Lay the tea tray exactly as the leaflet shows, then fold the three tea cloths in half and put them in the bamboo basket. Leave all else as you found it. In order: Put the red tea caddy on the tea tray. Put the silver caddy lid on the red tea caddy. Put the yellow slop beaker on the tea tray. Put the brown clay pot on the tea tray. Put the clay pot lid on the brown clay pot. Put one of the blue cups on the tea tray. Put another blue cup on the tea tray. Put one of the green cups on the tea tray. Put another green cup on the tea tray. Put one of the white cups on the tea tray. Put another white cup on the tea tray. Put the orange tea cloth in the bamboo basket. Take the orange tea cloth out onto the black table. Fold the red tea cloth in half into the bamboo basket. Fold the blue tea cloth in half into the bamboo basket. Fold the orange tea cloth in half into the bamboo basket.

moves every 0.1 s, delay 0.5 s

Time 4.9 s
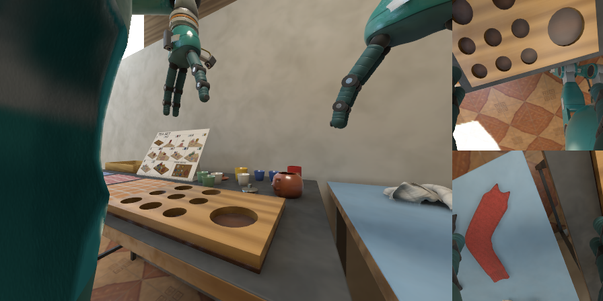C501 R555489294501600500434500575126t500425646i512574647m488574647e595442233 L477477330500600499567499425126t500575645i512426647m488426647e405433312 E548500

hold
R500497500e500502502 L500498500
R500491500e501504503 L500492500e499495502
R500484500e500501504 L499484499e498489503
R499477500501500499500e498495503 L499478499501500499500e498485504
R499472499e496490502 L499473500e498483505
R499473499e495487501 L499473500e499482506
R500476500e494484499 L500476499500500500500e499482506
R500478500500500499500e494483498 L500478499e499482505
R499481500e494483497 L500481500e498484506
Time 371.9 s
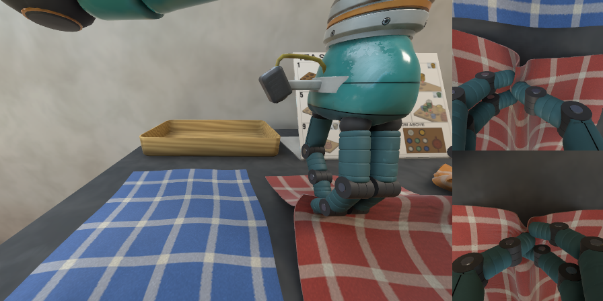C523 R576528284501600500500500400000t500499641i512509643m488495644e635451242 L528528286500600500500500600000t500493641i512480644m488483645e454473301 E500523

R500484505 L500484506
R500484505 L500484505
R500485505 L500484505
R500485506 L500484505
R500485505 L500484506
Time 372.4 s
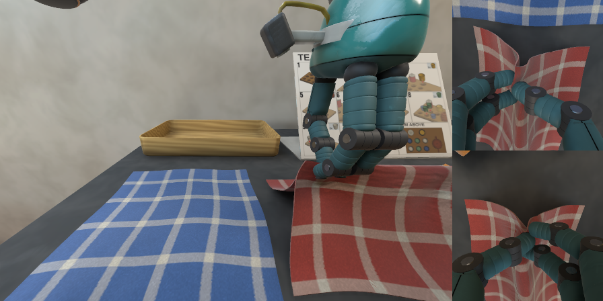C523 R576519287501600499500499400000t500499641i512509643m488495644e634449243 L528519289500600500500500600000t500493641i512480644m488483645e454468301 E500523

R500485505 L500486505e499486500
R500486504 L500486504e499479499
R500488504 L500487504e499484499
R500488504 L500488504e500490499
R500490503 L500490504
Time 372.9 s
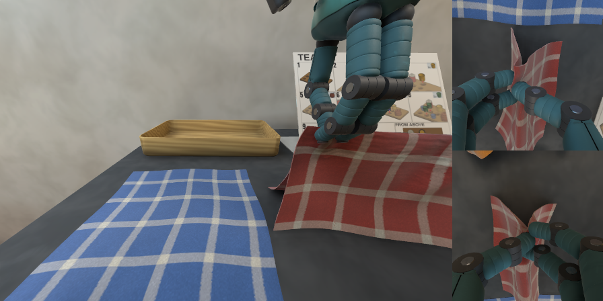C523 R576510290501600499500499400000t500499641i512509643m488495644e634448244 L528510292500600500500500600000t500493641i512480644m488483645e454463301 E500523

R500490503 L500490504
R500492503 L500491503
R500493503 L500492502
R500494502 L500493502
R500494502 L500495502
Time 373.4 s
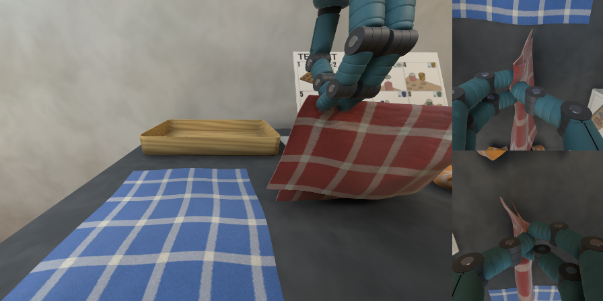C522 R574499294501600499500499400000t500499640i512509643m488495644e631444247 L526499297500600500499500600000t500493640i512480645m488483645e452451302 E500523

R500495502 L500496502
R500497501 L500497502
R500498500 L500498501
hold
hold
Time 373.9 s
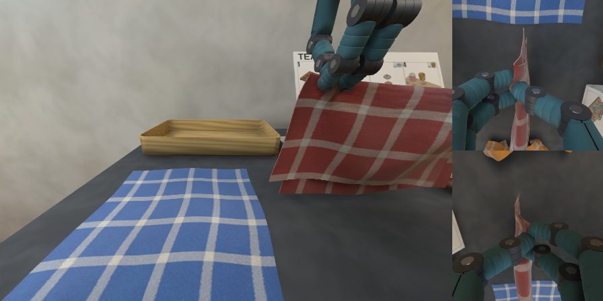C522 R574495295501600499500499400000t500499640i512509643m488495644e631444249 L526495298500600500499500600000t500493640i512480645m488483645e452449302 E500523

hold
hold
hold
hold
hold
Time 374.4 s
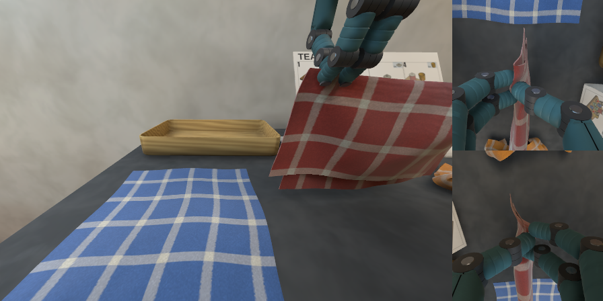C522 R574494296501600499500499400000t500499640i512509643m488495644e630444249 L526494298500600500499500600000t500493640i512480645m488483645e452449302 E500523

hold
hold
R499500501 L498499500
R497499502 L497499501
R495499502 L496499502
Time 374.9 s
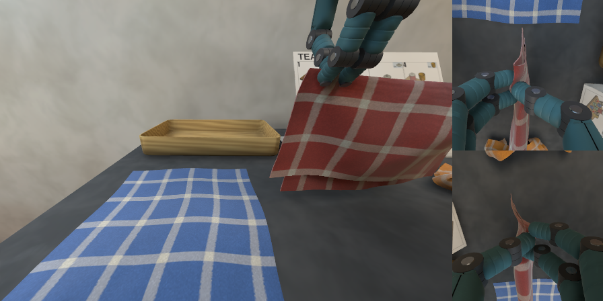C522 R574494296501600499500499400000t500499640i512509643m488495644e630444249 L526494298500600500499500600000t500493640i512480645m488483645e452449302 E500523

R494499502501500500500 L494499502
R493498503 L493498503
R492498503 L492498503e491493500
R491498504e496499509 L491498503e490490499
R490498504 L490497504e489490499
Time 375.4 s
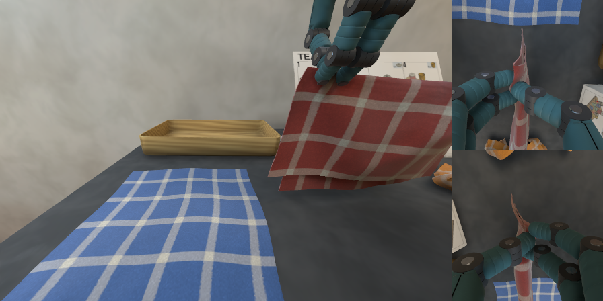C522 R572494296501600499500499400000t500499640i512509643m488495644e630444251 L525494299500600500499500600000t500493640i512480645m488483645e451448302 E500523

R488497505 L488497504
R487497505501499501500 L487497505501500500500
R486497505 L486497506
R485496506 L485496506
R484496507 L483496506
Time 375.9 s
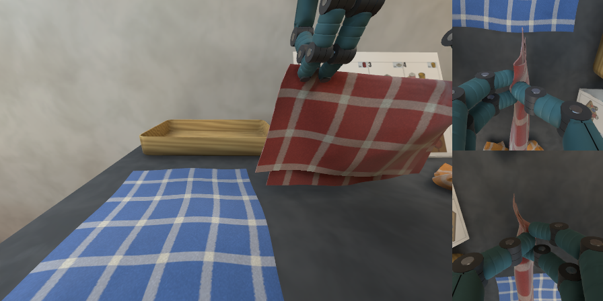C522 R568493298501600500500500400000t500499640i512509643m488495644e628444256 L520493301500600500499500600000t500493640i512480645m488483645e446445302 E500523

R482496508501500500500 L482496507
R481496508 L482495508501500500500
R480495508 L481495508
R480496508501500500500 L480496508
R481497509 L480496509501500501500
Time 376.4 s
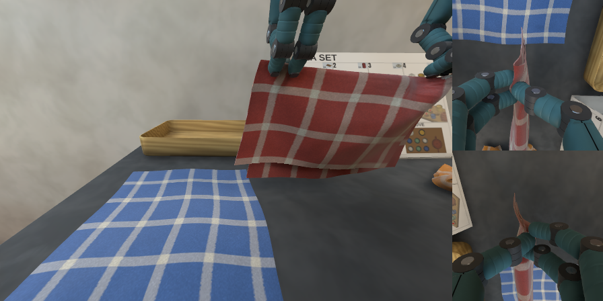C523 R562495299500600501500501400000t500499640i512509643m488495644e626450263 L514495302500600501500499600000t500493640i512480645m488483645e440448300 E500523

R481496509 L481496509
R481496509501500501500 L481496510
R481497510 L480497510501500500500
R481497511501500500500 L481497510
R481497511502500500500 L481497510501500500500
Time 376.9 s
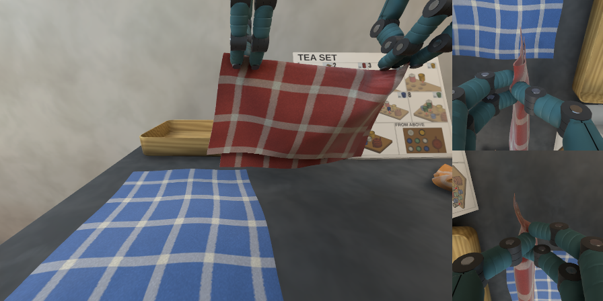C523 R551493304500600503501503400000t500499640i512509643m488495644e618451274 L504492306500600503500497600000t500493640i512480645m488483645e430448299 E500523

R481498511 L481497511501500500500
R481498510501500500500 L482498511501500500500
R481498511501500500500 L482498512502500500500
R481498512502500500500 L481498512
R482499511 L482499511501500500500
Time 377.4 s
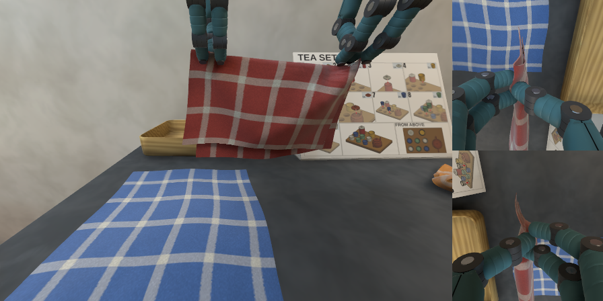C523 R540491310500600505501505400000t500499640i512509643m488495644e608451283 L493490312500600504500496600000t500493640i512480645m488483645e421448297 E500523

R483498511502500500500 L483499511501500500500
R483499511e484496508 L483498511
R484499511 L484498511502500500500
R485499511501500501500 L485499511
R486499511502500501500 L487499510
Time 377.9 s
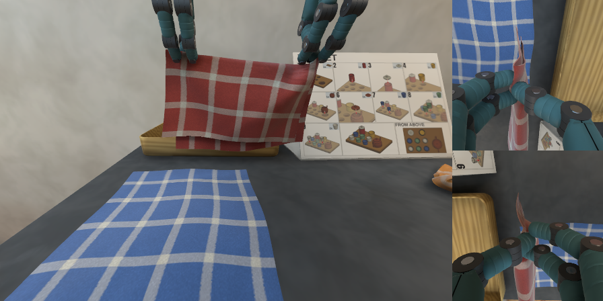C523 R530490316500600507501507400000t500499640i512509643m488495644e598452290 L483489319500600507500493600000t500493640i512480645m488483645e412448295 E500523

R487499510502500500500 L488499510501500501500
R488499510 L489499510
R490499510501500500500 L490500511502500500500
R491500510t500515491 L491500511
R493500511502500500500 L493499510
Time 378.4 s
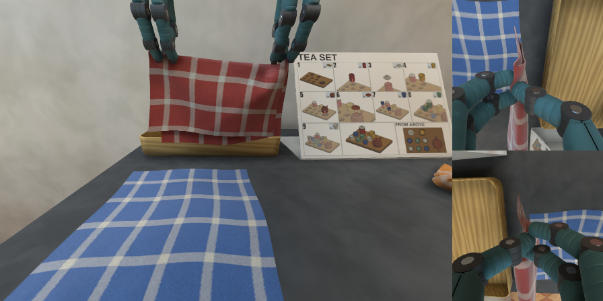C522 R519485324499600509501509400000t500499640i512509643m488495644e588447296 L472485326500600509500491600000t500493640i512480645m488483645e405445294 E500523

R495500511 L495499510501500500500
R497500510 L497500510
Rm500488491 L499500506501500500500
hold
R500500500
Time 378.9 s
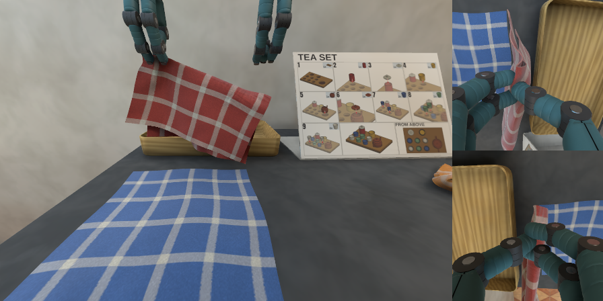C522 R514485330500599511501511401000t500500640i512505641m488495644e581447298 L467485332500599511500489599000t500493640i512480645m488483645e402445293 E500523

hold
R500500500t500507495i500499500m500492495
Rt500501499i500504502m500496498
Rt500495501i500509503m500501500
Rt500490503i500512504m500505502
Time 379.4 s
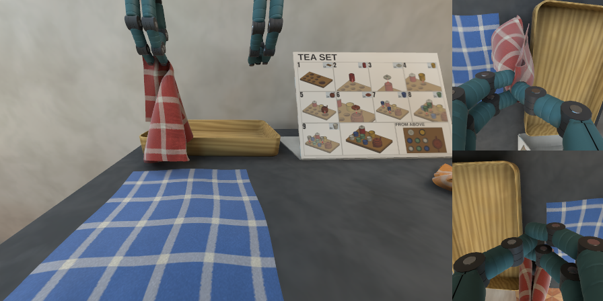C522 R513485333500599512501512401000t500501640i512506641m488497644e580447299 L466485335500599512500488599000t500493640i512480645m488483645e402446293 E500523

Rm500505502
Rt500489504i500504502m500508503
Rt500493504i500498501
Rt500493504
Rt500497502i500496501
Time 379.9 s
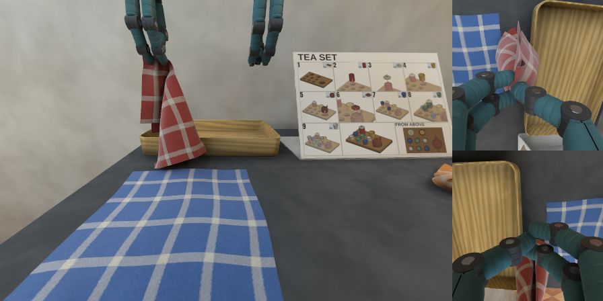C522 R513485333500599512501512401000t500498640i512513644m488499644e580447299 L466485335500599512500488599000t500493640i512480645m488483645e402446293 E500523

Rt500495501i500497500m500506501
Rt500487500i500506500m500517500 L500499500
R501500499500500501500t500479501i500516500m500522500 L500497499499501500500
R502500498t500483500m500520499 L501494499
R503500498499500502500 L502493499499502500500
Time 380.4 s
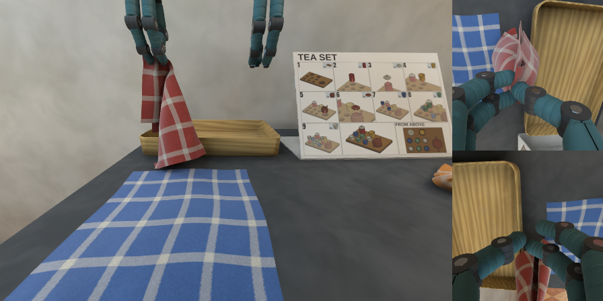C522 R513485333500599512501512401004t500489644i512515647m488506647e580447299 L466485335500599512500488599000t500493640i512480645m488483645e402446293 E500523

R503501498499500502500 L502492498499502500500
R503501498499500502500t500500501m500502500 L501490498498502500500e501491498
R504500498499500503500 L501488498498503500500e502485497
R504500498499500503500 L502487497498503500500e504482497
R505500497499499503500 L503486496497503500500e505483498
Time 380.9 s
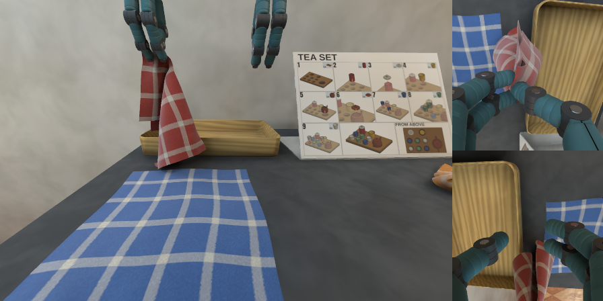C522 R514485332498599512501512401042t500469645i512529647m488528647e581447299 L466482335500599511502489599000t500493640i512480645m488483645e403445293 E500523

R505500497500499503500e507499497 L503483497497504500500e506485497
R506502496499500504500e511505496 L503483496497504500500e508485497
R506501496499500504500 L503481495497505500500e507484497
R506499496499500504500 L505479494497506500500e508482496
R507501495498500504500 L506482493497507501500e510481496
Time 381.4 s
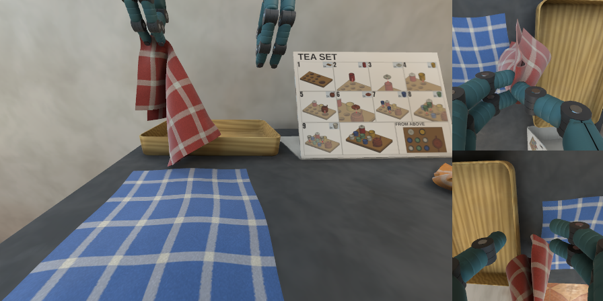C522 R515485331493599510501510401044t500469646i512530647m488530647e585448297 L467475333500600507507493600000t500493640i512480645m488483645e405437292 E500523

R508501496498500505500 L506485494498510501500e508485496
R507501495499500506500 L506489495499514500500e506489497
R508501495499500505500 L505493495499516500500e504491497
R508500495498499506500 L505492494500517500500e503492497
R509501494498499506500 L506493494500517500500e503496499
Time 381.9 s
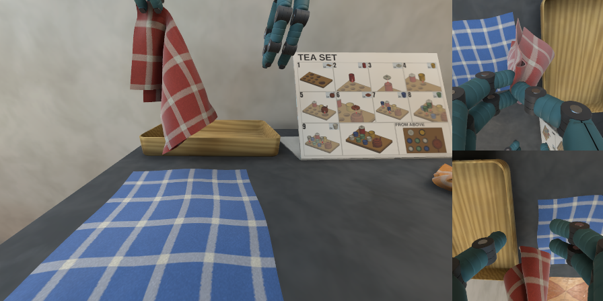C523 R521489326486599508500508400044t500469646i512530647m488530647e594454293 L472469328500600501518499598000t500493640i512480644m488483645e411431288 E500523

R510501494498500506500 L507494494500517500500e504499501
R510501493498500507500 L507494494500516500500e503495498
R509503493498499507500 L506495494500516500500e504492497
R510501493498499507500 L507494493500517500500e504492497
R511501492497500508500 L507494493500517500500e504496499
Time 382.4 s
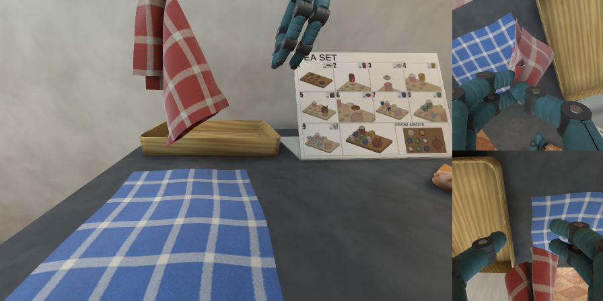C523 R525490324475597505500505400044t500469646i512530647m488530647e603457288 L475464325500600500546500589000t500493640i512480644m488483645e414427287 E500523

R510502493498500509500 L507494494500517500500e504498500
R508502494499499509500 L507495494500516500500
R507501495499500509500 L507494494500516500500e504496499
R506501495499500509500 L506495494500517500500e504491496
R506501496500500509500 L506495494500517500500e505492497
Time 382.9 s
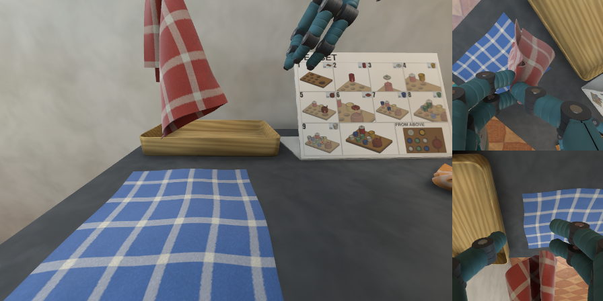C522 R528487321462592501500501400044t500469646i512530647m488530647e610457283 L477457323500600500571500570000t500493640i512481644m488483645e414420288 E500523

R506501496500500509500 L506495493500516500500
R506501496500500509500 L507495494500516500500
R505501496500500509500 L507496494500517500500
R505502496500500509500 L506496494500517500500e503497499
R505502495500500509500 L506496494500516500500e504492496
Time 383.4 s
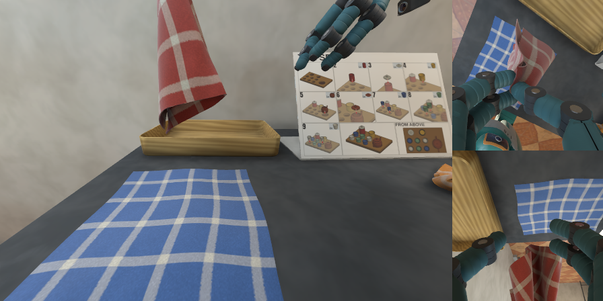C523 R534491316446584500500500400044t500469646i512530647m488530647e621464272 L482458318500600500590500543000t500493640i512481644m488483645e418421285 E500523

R505501495500500509500 L506496494500516500500e503493496
R505502496500500509500 L506496495500516500500e504497499
R505501496500500509500 L505497495499517500500
R505501496500500508500 L505497495499517500500
R504501496500500508500 L505497495500516500500
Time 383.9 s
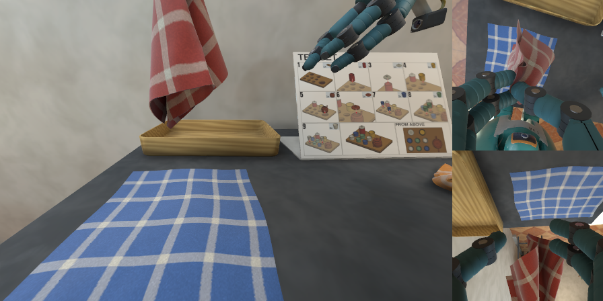C522 R534488316433574500501500400044t500469646i512530647m488530647e625463265 L484452316500600500599500513000t500493640i512481644m488483645e419416286 E500523

R504502497500500508500e506501488 L505498495500516500500e503497499
R504502497500500507500e505502489 L505498495500517500500e503493496
R504502496499500507500e504507490 L505497495500517500500e503495497
R504501496499500507500e504510491 L505498495500516500500e503498500
R504501497500500507500e504511490 L505498496500516500500
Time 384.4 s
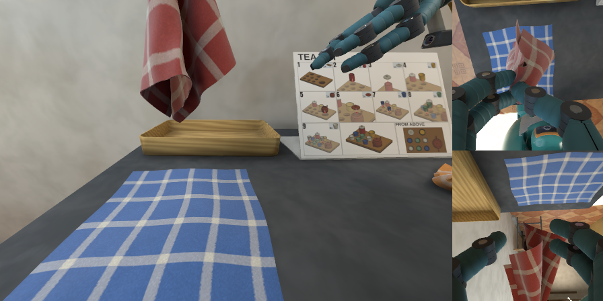C522 R537488313422562500501500400044t500469646i512530647m488530647e630465257 L487450314500600500598500481000t500493640i512481644m488483645e421415287 E500523

R503501497500500507500e502512493 L505499496500517500500
R503502497500500507500 L505499496500517500500
R503501498500500506500e502513493 L505498495500517500500
R504501497500500506500 L504499495500516500500e502498499
R503501497500500506500e501516493 L504499495500516500500e501494496
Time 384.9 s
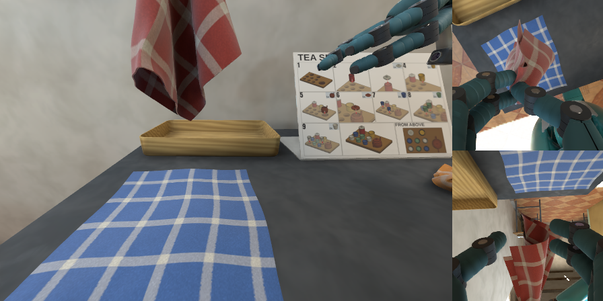C523 R541492310414551500500500400044t500469646i512530647m488530647e634472249 L492453309500600500587500451000t500493640i512481644m488483645e425417285 E500523

R503501497500500505500 L504498495500516500500e502494496
R503502497500500505500e499517495 L504500496500516500500
R502501498500500505500e499519494 L505499496500515500500
R502501498500500505500e498517496 L504499496500514500500
R502501498500500504500e498516496 L504499497500514500500
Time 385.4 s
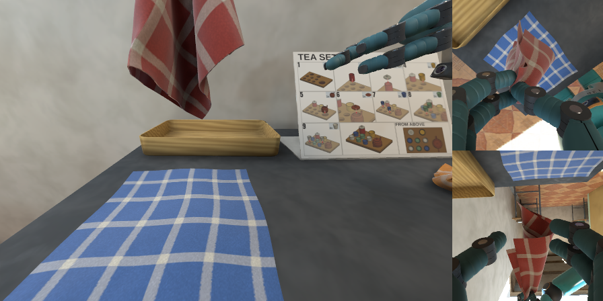C522 R540489310408540499501500400044t500469646i512530647m488530647e633476248 L492448308500600500567500426000t500492640i512481644m488483645e424413286 E500523

R502501498500500504500e497516496 L503500497500513500500
R502500498500500504500e497515496 L503499497500512500500
R502501498500500504500e497515497 L503499497500511500500e501498499
R502501498500500504500e496515497 L503500497500510500500e501494496
R502500498500500503500e496514498 L503499497500510500500
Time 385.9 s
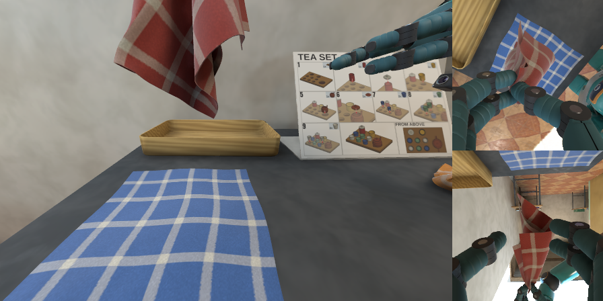C522 R541490309405531500500500400044t500469646i512530647m488530647e633485245 L494448306500600500544500410000t500492640i512481644m488483645e426413287 E500523

R501500499500500503500e496513498 L502499497500509500500
R501501499500500503500e495514498 L502500498500508500500
R501500499500500503500e495513498 L502499498500507500500
R501501499e495512499 L502500498500506500500m500520492
R501501499500500502500e495512499 L502500499500506500500
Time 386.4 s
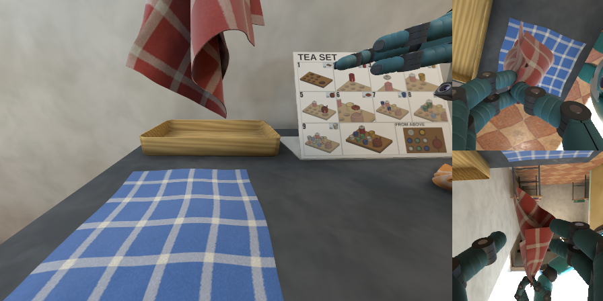C522 R542490307403525499501500400044t500469646i512530647m488530647e631493243 L496448304500600500523500403000t500492640i512482644m488483645e427412286 E500523

R501501499500500502500e495511499 L501500499500505500500i500514495
R501501499500500502500e495511499 L501500499500504500500
Re495510500 L501499499500504500500
R500500499500500501500 L501500499500503500500
Re496506500
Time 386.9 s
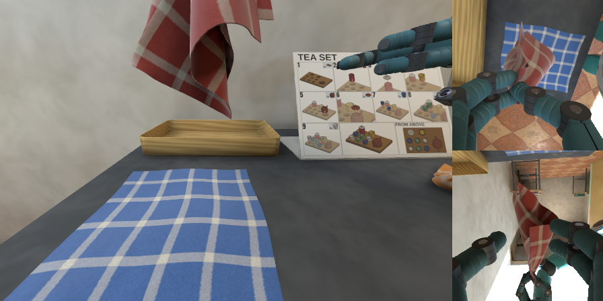C522 R543490307402520500500500400044t500469646i512530647m488530647e628500242 L497447303500600500510500401000t500492640i512482644m488484645e428413287 E500523

hold
hold
R500501500
hold
hold
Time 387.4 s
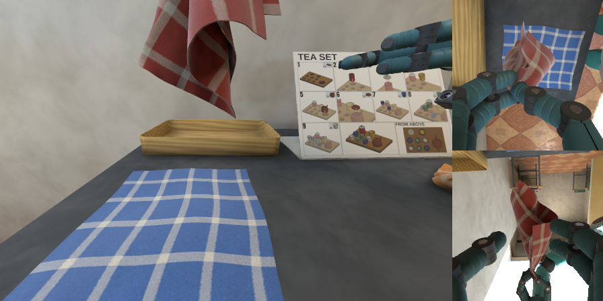C522 R543490307402517500501500400044t500469646i512530647m488530647e626505241 L498447303500600500504500400000t500492640i512482644m488484645e428413287 E500523

hold
hold
hold
hold
hold
hold
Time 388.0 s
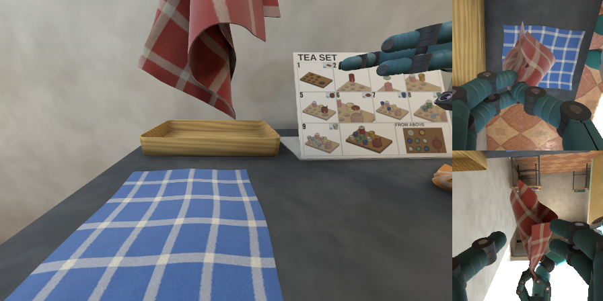C523 R545494305402517500500500400044t500469646i512530647m488530647e628509239 L500451301500600500504500400000t500492640i512482644m488484645e430417285 E500523

R499498500t500505500i500495500m500495500
R497496500t500506500i500494500m500494500e496506504
R495494500e494508506
R494493500t500504499i500497499m500497499e494506506
R492491499t500509497i500493498m500493498
R491490499t500501500i500498500m500498500
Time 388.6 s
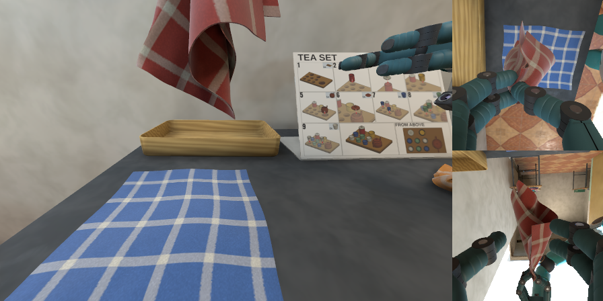C523 R545494305402517500500500400044t500469646i512530647m488530647e628509239 L500451301500600500504500400000t500492640i512482644m488484645e430417285 E500523

R489489499
R488487499
R488486499
R487485500t500499500
R486487499500499500500
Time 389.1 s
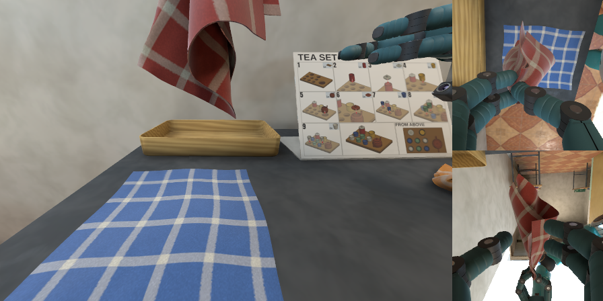C523 R542490304402517500500500400026t500479644i512522646m488522646e625511242 L500451301500600500504500400000t500492640i512482644m488484645e430416285 E500523

R485488499
R485490499e499493510
R486493499e500494508
R487496499e498497507
R488498500e497499507
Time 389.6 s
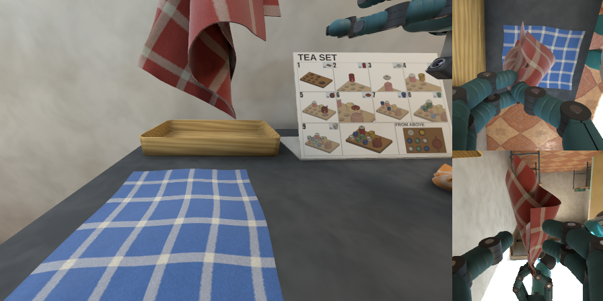C523 R535482304402518500500500400030t500476646i512523647m488523647e624508248 L500451301500600500504500400000t500492640i512482644m488484645e430416285 E500523

R489498500
R490499500
R491500499
R493500500
R495499500
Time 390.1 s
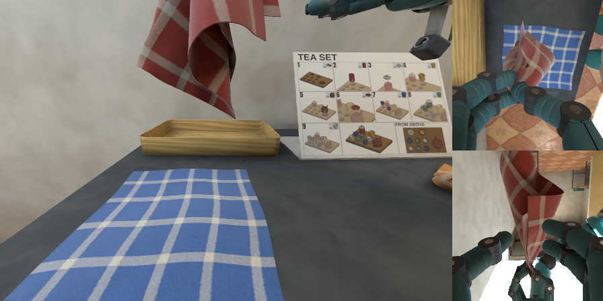C522 R525474305402518499501500400030t500476646i512523647m488523647e621502255 L498447303500600500504500400000t500492640i512482644m488484645e428413287 E500523

R496500500
hold
hold
hold
R498500500
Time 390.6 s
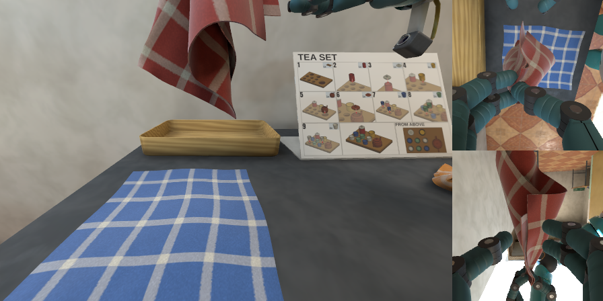C522 R520474305402517499501500400030t500476646i512523647m488523647e620502258 L498447303500600500504500400000t500492640i512482644m488484645e428413287 E500523

R496500500
R495500500
R494499501
R493499501
R492500501
R492500500
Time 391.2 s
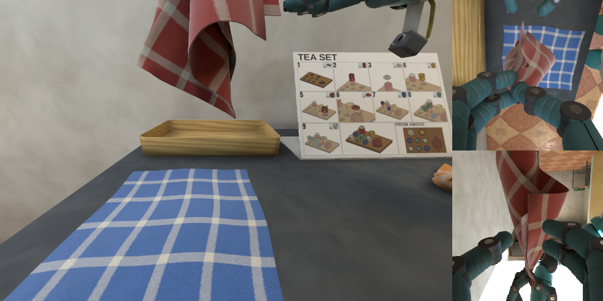C522 R519474305402518499501500400030t500476646i512523647m488523647e619502259 L498447303500600500504500400000t500492640i512482644m488484645e428413287 E500523

R492499500
R493500501
R494500501
R495500501
R495500500e501497502
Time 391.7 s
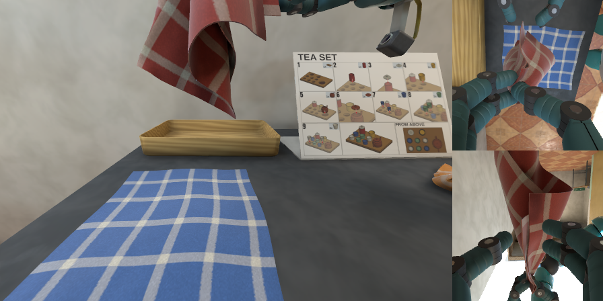C522 R515474306402517499501500400030t500476646i512523647m488523647e618502261 L498447303500600500504500400000t500492640i512482644m488484645e428413287 E500523

R496500500
R498499500500501500500
R499500501
hold
hold
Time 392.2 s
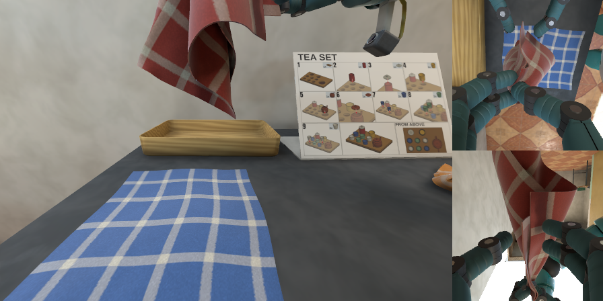C522 R511474306402517499501500400030t500476646i512523647m488523647e617502264 L498447303500600500504500400000t500492640i512482644m488484645e428413287 E500523

hold
Rt500505500i500494500m500495500
hold
Rt500505500i500494500m500495500
Rt500505500i500494500m500495500
